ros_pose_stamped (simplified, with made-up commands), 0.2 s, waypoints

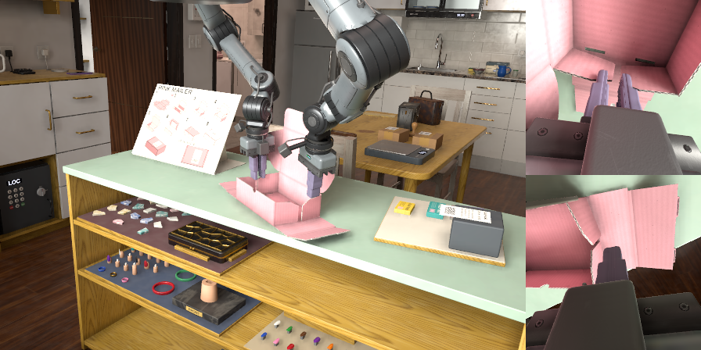R 253 -155 107, 11 20 -97, 1 -98 -20, 0. L 251 138 68, 9 5 -100, -100 0 -9, 16. Base. Camera -425 -1088 509, 47 83 -30, 88 -48 4
right_pose: {position: {x: 0.2527, y: -0.1549, z: 0.1071}, orientation: {x: -0.993, y: -0.001, z: -0.057, w: 0.102}}
right_gripper: {position: 0.0000}
left_pose: {position: {x: 0.2513, y: 0.1383, z: 0.0679}, orientation: {x: -0.706, y: 0.707, z: -0.014, w: 0.047}}
left_gripper: {position: 0.0161}
base: {forward: 0.0000, left: 0.0000, turn_left: 0.000}

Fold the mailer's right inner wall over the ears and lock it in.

right_pose: {position: {x: 0.2526, y: -0.2010, z: 0.0999}, orientation: {x: -0.993, y: -0.001, z: -0.054, w: 0.107}}
right_gripper: {position: 0.0003}
left_pose: {position: {x: 0.2500, y: 0.1388, z: 0.0610}, orientation: {x: -0.707, y: 0.706, z: -0.010, w: 0.046}}
left_gripper: {position: 0.0190}
base: {forward: 0.0000, left: 0.0001, turn_left: 0.000}
